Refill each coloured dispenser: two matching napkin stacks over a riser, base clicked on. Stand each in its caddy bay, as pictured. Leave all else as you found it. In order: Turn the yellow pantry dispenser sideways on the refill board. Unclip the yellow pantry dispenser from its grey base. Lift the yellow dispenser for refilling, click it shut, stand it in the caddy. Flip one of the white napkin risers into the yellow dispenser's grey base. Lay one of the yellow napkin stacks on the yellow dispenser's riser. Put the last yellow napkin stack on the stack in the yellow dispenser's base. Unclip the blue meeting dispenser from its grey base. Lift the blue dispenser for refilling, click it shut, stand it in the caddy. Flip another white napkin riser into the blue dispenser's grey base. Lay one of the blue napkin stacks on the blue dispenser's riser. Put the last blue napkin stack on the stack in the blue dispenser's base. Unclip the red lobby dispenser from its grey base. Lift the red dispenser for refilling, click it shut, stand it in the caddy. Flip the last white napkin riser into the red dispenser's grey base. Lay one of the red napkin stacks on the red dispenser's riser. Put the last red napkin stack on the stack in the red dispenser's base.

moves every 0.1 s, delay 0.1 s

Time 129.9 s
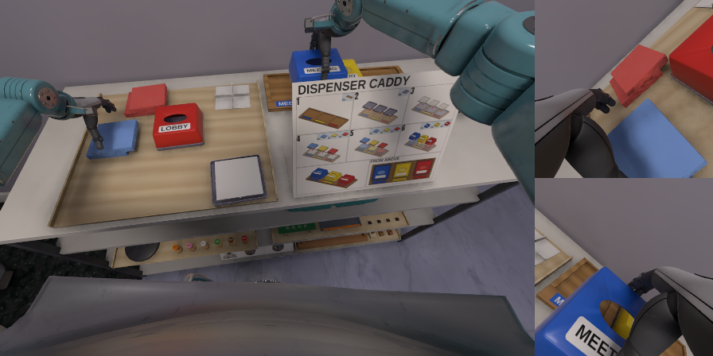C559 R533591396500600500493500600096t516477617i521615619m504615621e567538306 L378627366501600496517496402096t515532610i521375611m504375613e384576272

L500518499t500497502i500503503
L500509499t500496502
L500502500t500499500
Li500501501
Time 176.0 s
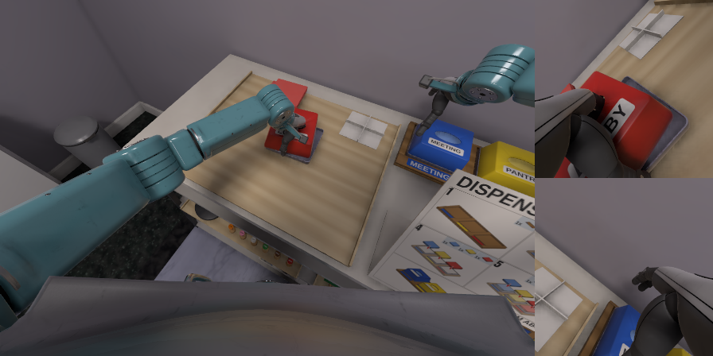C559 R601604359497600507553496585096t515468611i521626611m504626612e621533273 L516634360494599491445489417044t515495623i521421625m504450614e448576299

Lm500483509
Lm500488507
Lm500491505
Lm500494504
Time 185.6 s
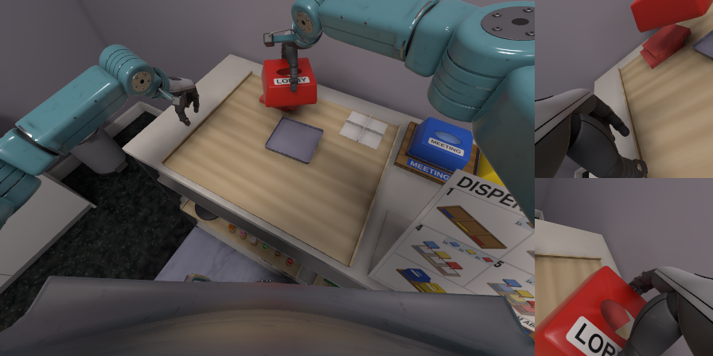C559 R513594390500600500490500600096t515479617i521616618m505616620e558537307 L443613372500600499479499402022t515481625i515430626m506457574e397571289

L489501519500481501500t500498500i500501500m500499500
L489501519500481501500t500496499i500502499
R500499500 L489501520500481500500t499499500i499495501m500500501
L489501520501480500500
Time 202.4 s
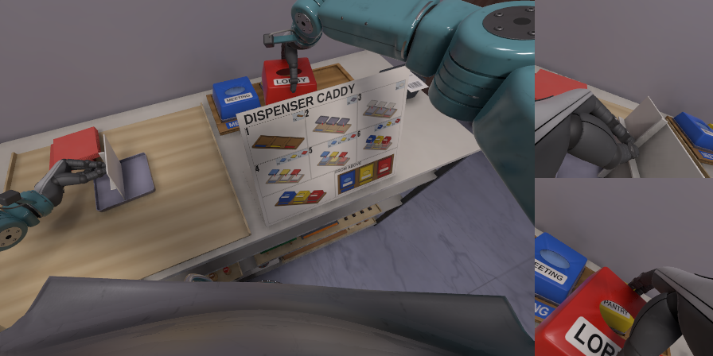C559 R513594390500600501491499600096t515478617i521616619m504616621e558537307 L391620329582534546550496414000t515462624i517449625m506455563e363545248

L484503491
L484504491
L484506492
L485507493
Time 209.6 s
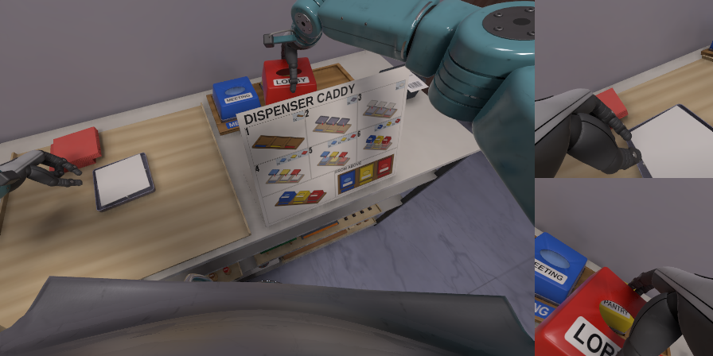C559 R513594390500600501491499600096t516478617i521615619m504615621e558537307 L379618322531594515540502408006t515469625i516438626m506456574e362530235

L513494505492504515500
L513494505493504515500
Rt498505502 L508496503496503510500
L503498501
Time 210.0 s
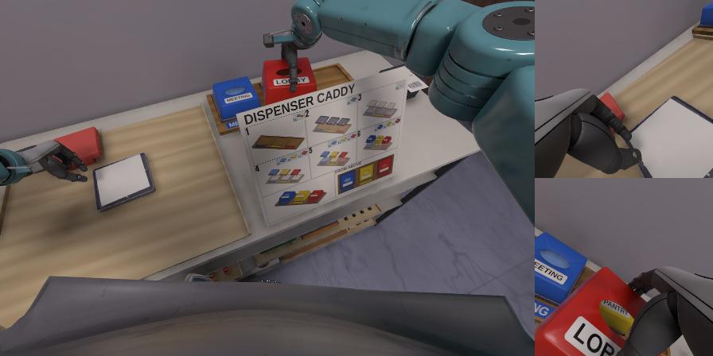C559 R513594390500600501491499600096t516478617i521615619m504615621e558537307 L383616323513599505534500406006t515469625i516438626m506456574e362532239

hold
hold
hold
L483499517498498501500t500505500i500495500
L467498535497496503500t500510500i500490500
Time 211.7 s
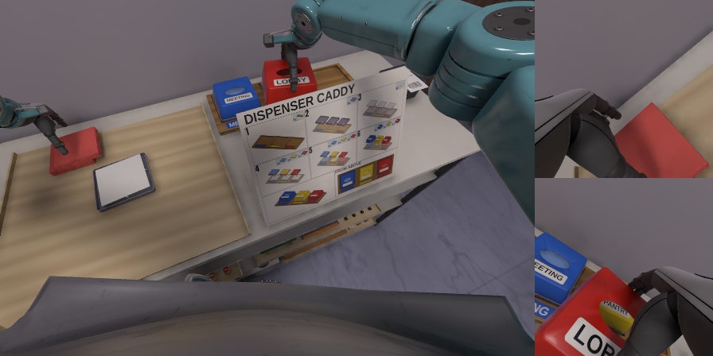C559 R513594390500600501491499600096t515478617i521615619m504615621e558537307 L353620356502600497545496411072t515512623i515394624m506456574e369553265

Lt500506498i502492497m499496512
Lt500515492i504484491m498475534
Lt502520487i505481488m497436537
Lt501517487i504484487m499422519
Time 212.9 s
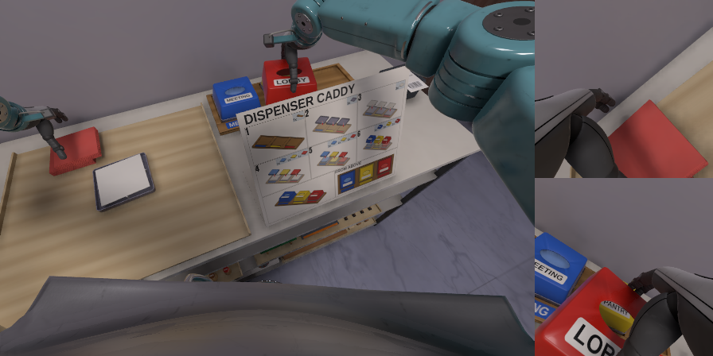C559 R513594390500600501491499600096t515478617i521615619m504615621e558537307 L353626356502600497545496411096t515533610i521375611m504374612e371556267

L500519500
Li500499500m501500500
Lt500498500i500501500m500501500
L500500500t500501500i500501501m500501501
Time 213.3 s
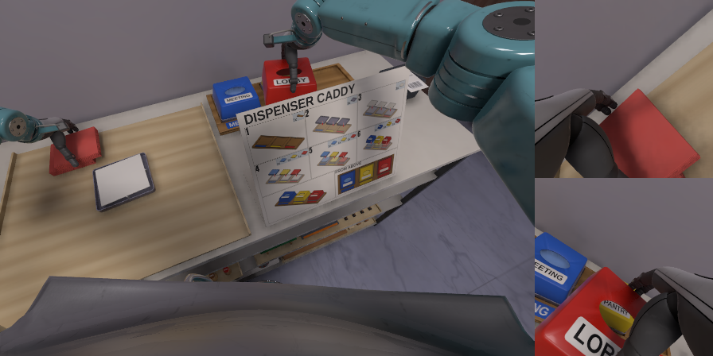C559 R513594390500600501491499600096t516478617i521615619m504615621e558537307 L353632356502600497545496411096t515529613i521377613m505377614e372558268

Li500501501m500500501
Lt500498501i500502501m500501500
Lt500499500i500502502m500503502
Lt500496502i500504503m500505504
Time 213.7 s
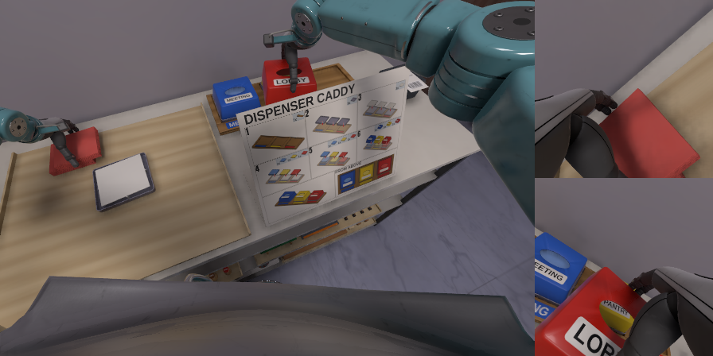C559 R513594390500600501491499600096t516478617i521615619m504615621e558537307 L353632356502600497545496411096t515529613i521379614m504378615e372558268

Lt500498502
Lt500498501i500505503m500505503
Lt500498501i500504503m500506503
Lt500497502i500504503m500505503
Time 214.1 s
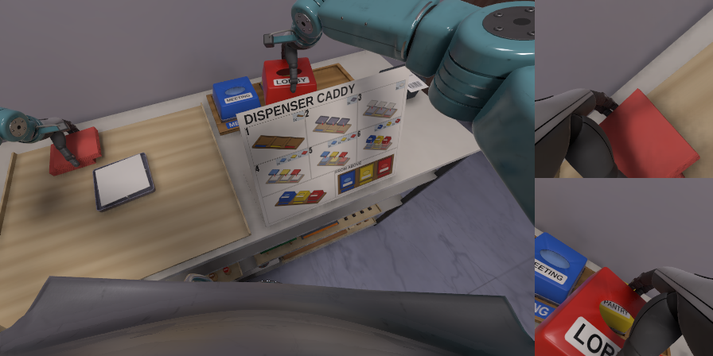C559 R513594390500600501491499600096t516478617i521615619m504615621e558537307 L353632356502600497545496411096t515526615i521384617m504384620e372558268

Lt500496503i500504503m500504503
Rt498505502m501494502 Lt500496503i500505503m500504503
Lt500496502i500506503m500505502
Li500502501m500506502
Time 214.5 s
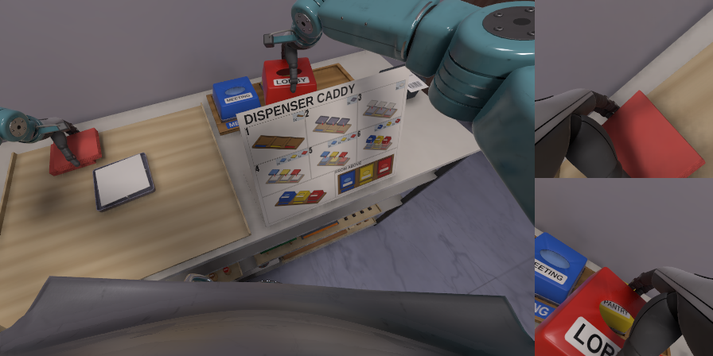C559 R513594390500600501491499600096t515478617i521615619m504615621e558537307 L353632356502600497545497411096t515522618i521388621m504390623e372558268

Lt500499500i500502501m500501500
Lt500495501i500504501m500501500
Lt500493502i500506502m500502500
hold
Li500506502m500504501
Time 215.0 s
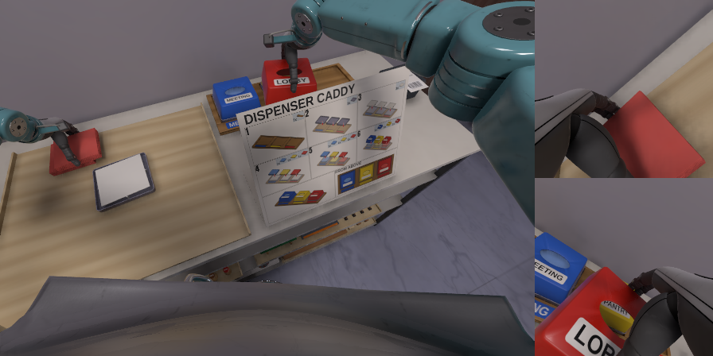C559 R513594390500600501491499600096t514478617i521615619m504615621e558537307 L353632356502600497545497411096t516519619i521390622m504391624e372558268

Lt499496501
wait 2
L501487499
Rt500506502 L503467498
L511457493
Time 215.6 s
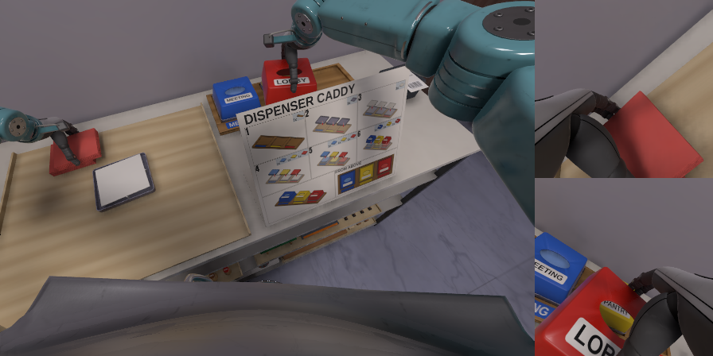C559 R513594390500600501491499600096t514478617i521615619m504615621e559537307 L353628355502600497545497411096t515517619i521391622m504392624e370555265

L523460486
L533472479
L541486474499501500500
L545496472
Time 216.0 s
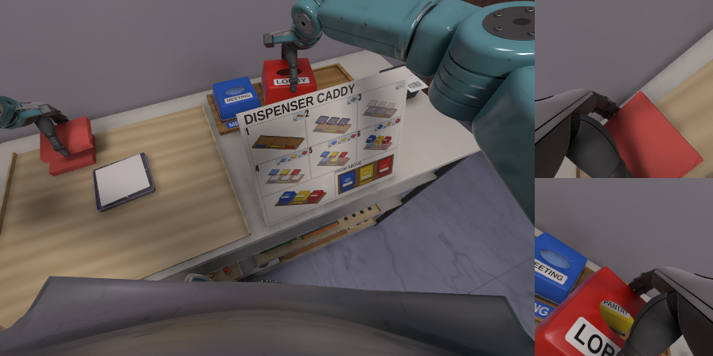C559 R513594390500600501491499600096t515478617i521615619m504615621e558537307 L364614349501600497545497411096t515517619i521391622m504392624e365547256

L546500471499501499500
L546501471
L546502471500501499500
L540512475
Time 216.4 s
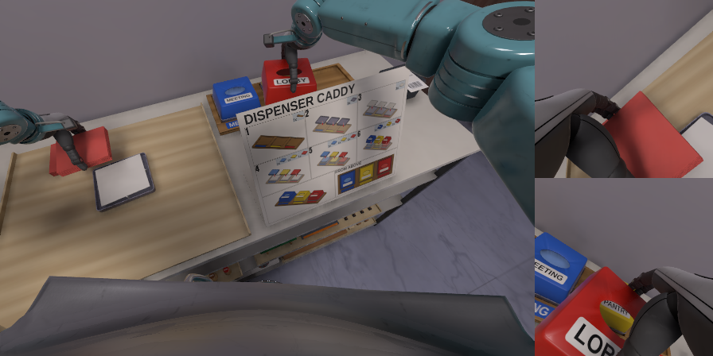C559 R513594390500600501491499600096t515478617i521615619m504615621e558537307 L383613337501600497544497410096t515517619i521391622m504392624e363544251

L528526482
L516526490
L507514496
L502503499
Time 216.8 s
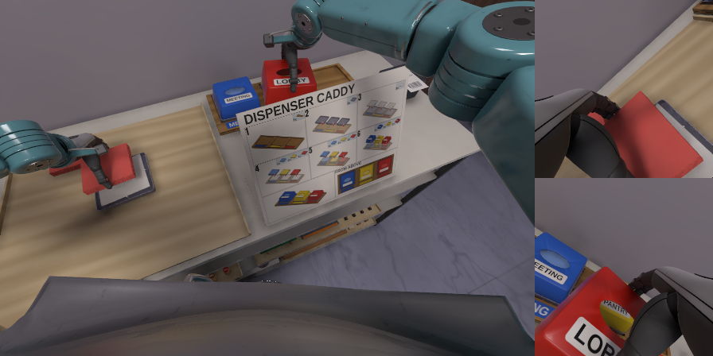C559 R513594390500600501491499600096t515478617i521615619m504615621e558537307 L394622330501600497544497410096t515517619i521391622m504392624e364547252

hold
hold
L499514501
L500526501
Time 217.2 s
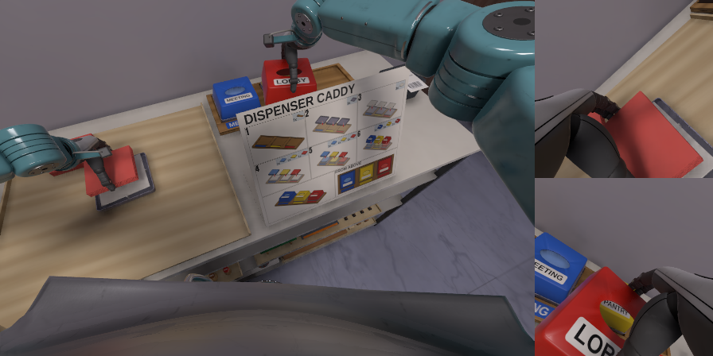C559 R513594390500600501491499600096t515478617i521615619m504615621e558537307 L394622330502600497544497410096t515517619i521391622m504392624e364548253

L501525501
L500517500
L500508500
Rt500506502i501496502m500495501
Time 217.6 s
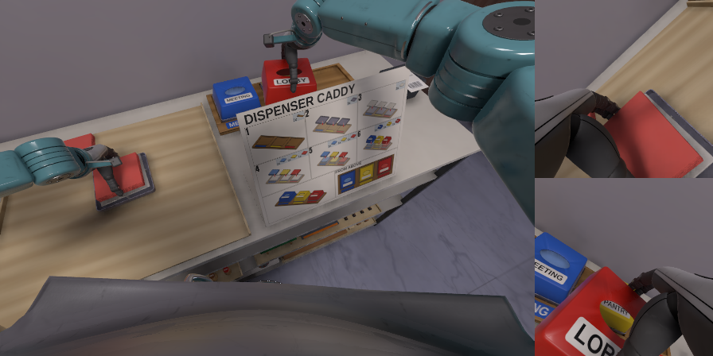C559 R513594390500600501491499600096t515478617i521615619m504615621e558537307 L394631330502600497544496410096t515517619i521391622m504392624e365552254

hold
hold
Lt500498501i500502501m500502501
Lt501500500i500500501m500500501
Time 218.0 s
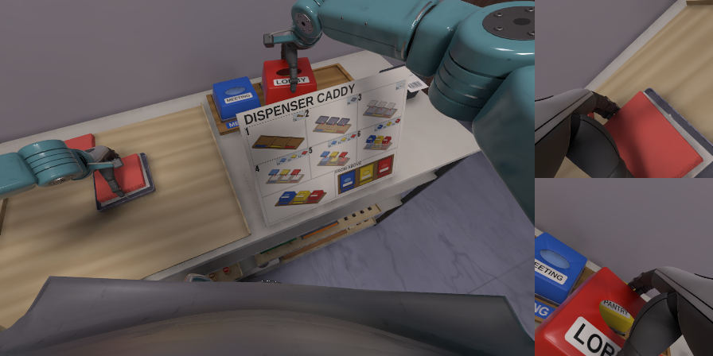C559 R513594390500600501491499600096t515478617i522616619m504616621e558537307 L394632330502600497544497410096t515517619i521391622m504392624e366552254

Lt500501499i500499499m500499499
Lt499502499i500499499m500498498
Lt500502499i500499498m500498498
Lt501503499i500497498m500497498
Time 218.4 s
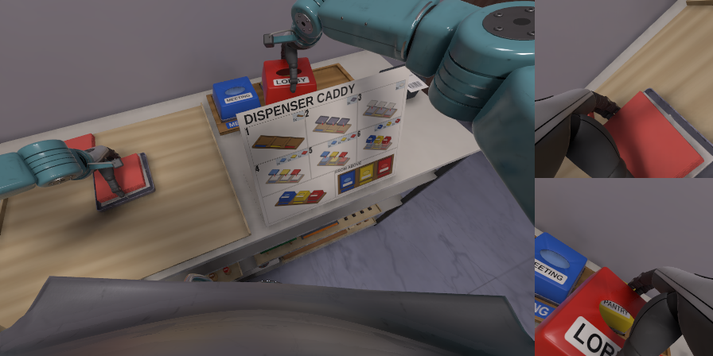C559 R513594390500600501491499600096t516478617i522616619m504616621e558537307 L394632330502600497544497410096t515520618i521389621m504390623e365552254

Lt502508496i500491494m500489493
Lt499507496i500491494m500489493
Lt496504497
Lt499501498i500497498
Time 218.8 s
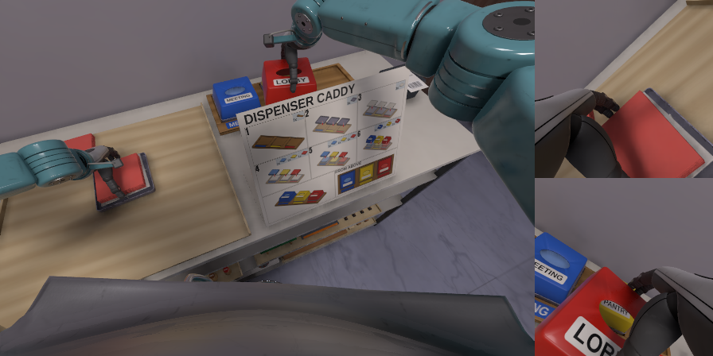C559 R513594390500600501491499600096t516478617i522616619m504616621e558537307 L394632330502600497544497410096t515527615i521381615m504379616e365552254

hold
hold
L500482500
L499463500
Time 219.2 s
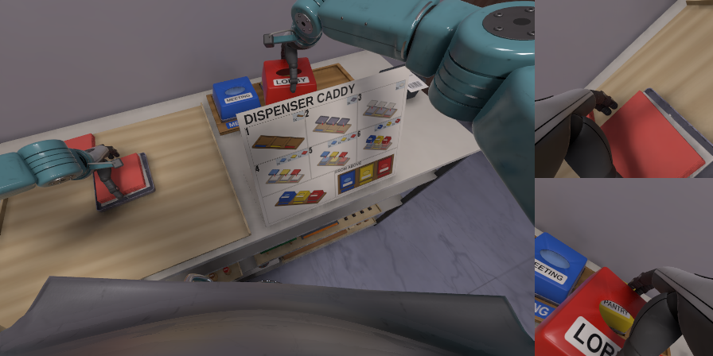C559 R513594390500600501491499600096t516478617i522616619m504616621e559537307 L394629330502600497544497410096t513527614i521379614m504378615e365551254

L493456503
L484461508
L470476515500501500500
L458491520
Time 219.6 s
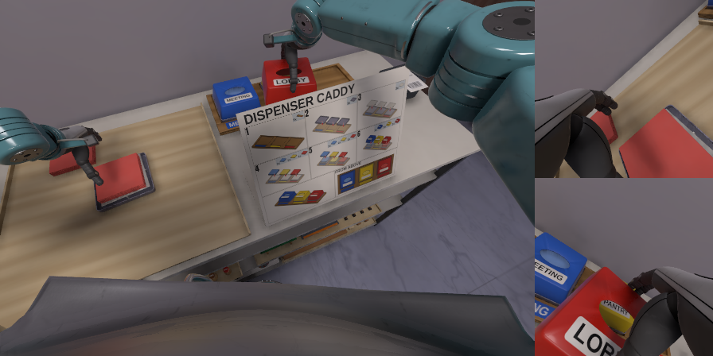C559 R513594390500600501491499600096t516478617i522616619m504616621e558537307 L387614334502600497543497410096t513527614i521379614m504378615e363543251

L453499523500501500500
Rt498506502i499495502m500494501 L452500524500501500500
L452500524500502500500
L452500523e504506515
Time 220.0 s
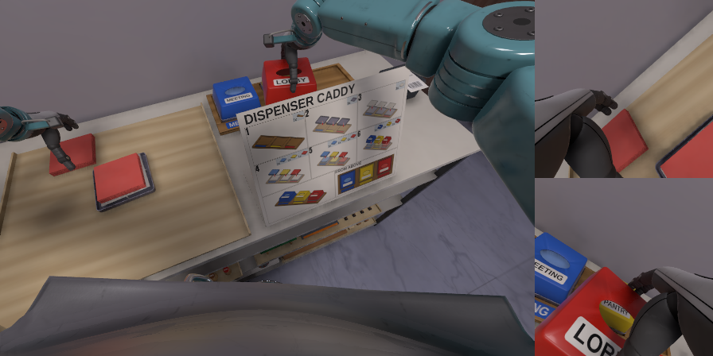C559 R513594390500600501491499600096t515478617i521616619m504616621e558537307 L369613343502600497542496409096t513527614i521379614m504378615e364544252

L453504523500501501500
L456508522
L468523515500501501500
L482534508
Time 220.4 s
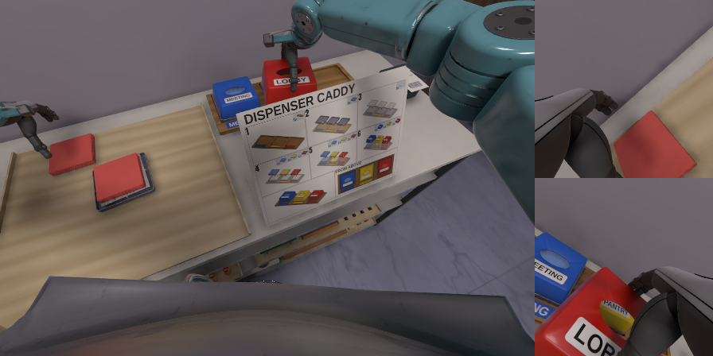C559 R513594390500600501491499600096t515478617i521616619m504616621e559536307 L349617352502600496540495408096t513527614i521379614m504378615e368550262

L492527503
hold
hold
hold
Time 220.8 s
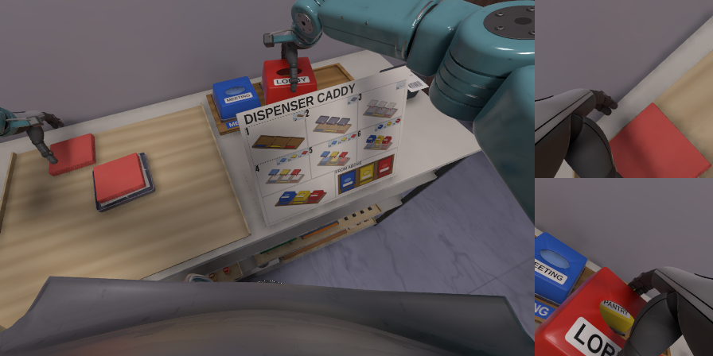C559 R513594390500600501491499600096t515478617i521616619m504616621e559536307 L347624353501600496540496408096t513527614i521379614m504378615e369554265

hold
L501515499
L501528499
L501530499
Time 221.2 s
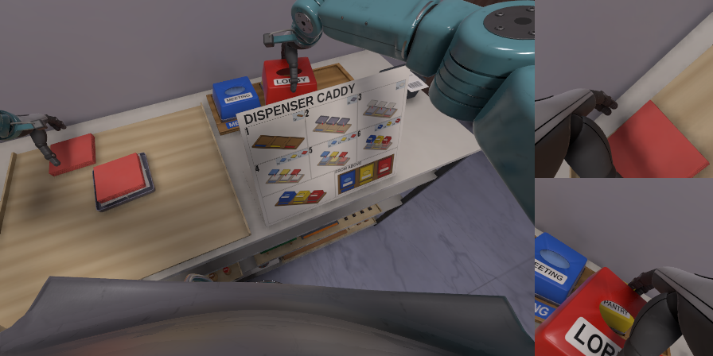C559 R513594390500600501491499600096t515478617i521616619m504616621e559536307 L347630353501600496540496408096t513527614i521379614m504378615e371557266

L500523500
L500513500
hold
hold
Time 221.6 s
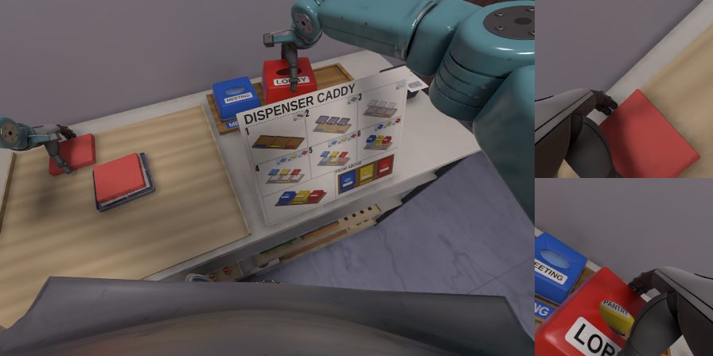C559 R513594390500600501491499600096t515478617i521616619m504616621e559536307 L347636353501600496540496408096t513527614i521379614m504378615e373560268

hold
Lt502496503i500504503m500505504
hold
Li500504504m500506504
Li500504503m500506503
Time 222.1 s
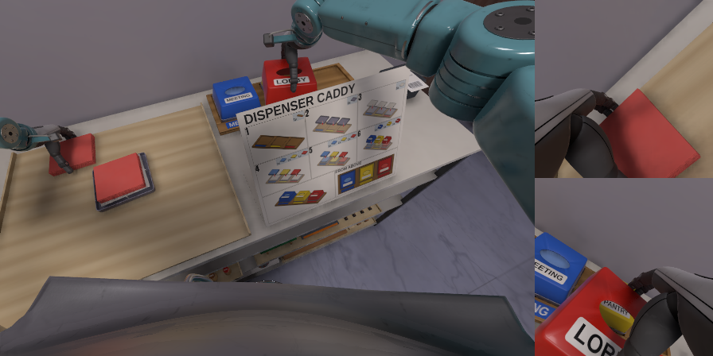C559 R513594390500600501491499600096t515478617i521616619m504616621e559536307 L347636353501600496540496408096t515524617i521382617m504383619e372560268

Lt500498501i500506504m500506503
Lt500498501i500508504m500505503
Lt500497502i500507504m500504503
Li500504502m500504502
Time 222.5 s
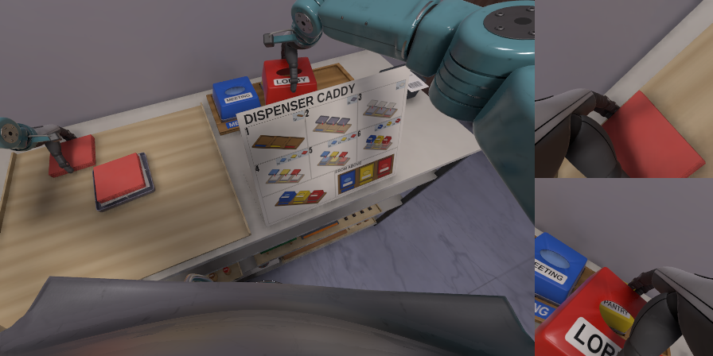C559 R513594390500600501491499600096t515478617i521616619m504616621e559536307 L347636353501600496540496408096t515522618i521389622m504389623e372560268

Lt500502499i500501500m500505502
Lt500501499i500502501m500502501
Lt500494502i500506503m500502501
Lt500489504i500509504m500503501
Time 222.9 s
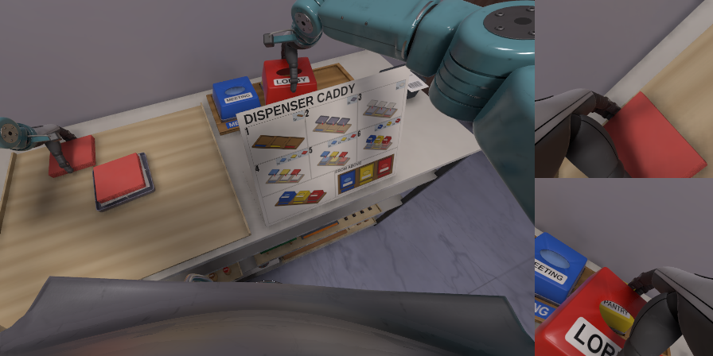C559 R513594390500600501491499600096t515478617i521616619m504616621e558536307 L347636353501600497540496408096t515522618i521390622m504391624e372560267

hold
Rt500506502 Lt500493502m500504500
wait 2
L501480500
L503458499500499499500
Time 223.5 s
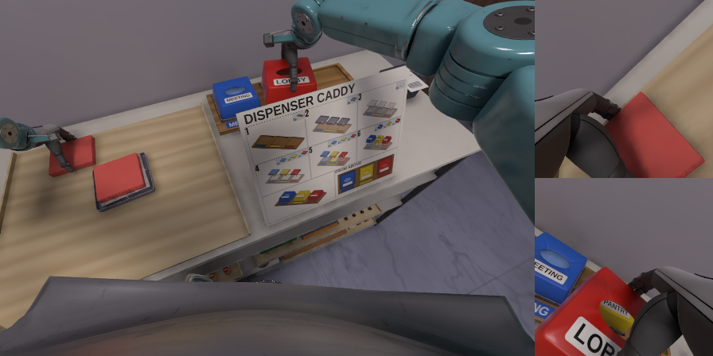C559 R513594390500600501491499600096t515478617i521616619m504616621e559536307 L348636353501600496540496408096t516518620i521391623m504393624e371558266

L511449494
L522454489
L534469483
L544483479500499500500
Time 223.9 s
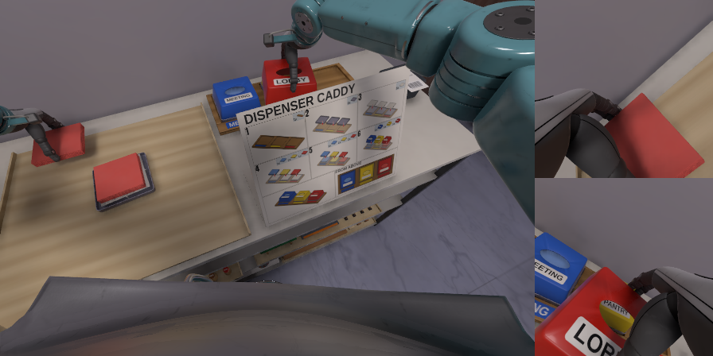C559 R513594390500600501491499600096t515478617i521616619m504616621e559536307 L354616350501600497541497409096t516518620i522391623m504393624e365548257

L550493476
L552497475499499500500
L552500475499499500500
L551502476499499499500
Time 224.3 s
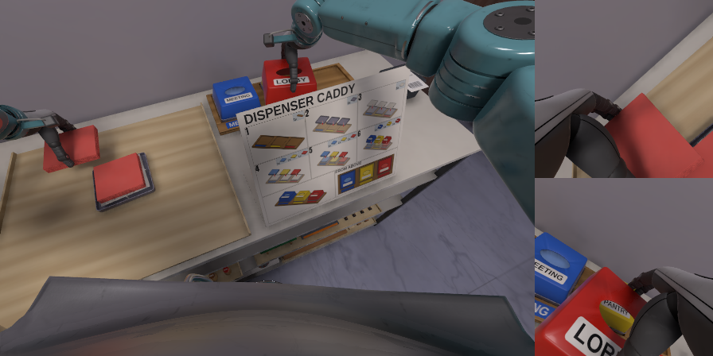C559 R513594390500600501491499600096t515478617i521616619m504616621e559536307 L375613340501600497542497409096t516518620i522391623m504393624e363543251

L547508477500499499500t498495501m500502501
L539513480
L524510489
hold
